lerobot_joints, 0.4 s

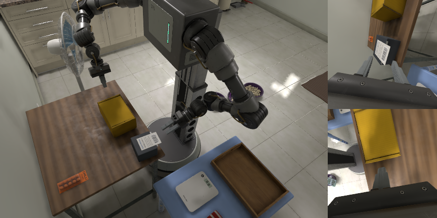R joints 69 39 -92 117 -63 -16 69, 412 -154 954, 0 34 -94, 100 1 0, 0. L joints -28 44 -68 123 67 -9 -79, 239 266 898, 89 -9 -45, -45 4 -89, 53. Torso joints 886. Base. Camera 598 781 1827, -35 -53 -77, -86 51 4
{"right_j1.pos": 68.6, "right_j2.pos": 39.3, "right_j3.pos": -92.3, "right_j4.pos": 116.7, "right_j5.pos": -62.9, "right_j6.pos": -16.0, "right_j7.pos": 69.2, "right_grip.pos": 0, "left_j1.pos": -28.3, "left_j2.pos": 44.3, "left_j3.pos": -68.2, "left_j4.pos": 123.1, "left_j5.pos": 67.0, "left_j6.pos": -9.1, "left_j7.pos": -78.5, "left_grip.pos": 48, "t1.pos": 885.6, "forward.pos": 0.0, "left.pos": 0.0, "turn_left.pos": 0.0}

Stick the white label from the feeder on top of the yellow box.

{"right_j1.pos": 68.6, "right_j2.pos": 39.3, "right_j3.pos": -92.4, "right_j4.pos": 116.8, "right_j5.pos": -62.9, "right_j6.pos": -16.0, "right_j7.pos": 69.2, "right_grip.pos": 0, "left_j1.pos": -22.4, "left_j2.pos": 43.0, "left_j3.pos": -68.0, "left_j4.pos": 119.5, "left_j5.pos": 65.0, "left_j6.pos": -14.1, "left_j7.pos": -75.6, "left_grip.pos": 48, "t1.pos": 885.6, "forward.pos": 0.2, "left.pos": 0.0, "turn_left.pos": 0.0}
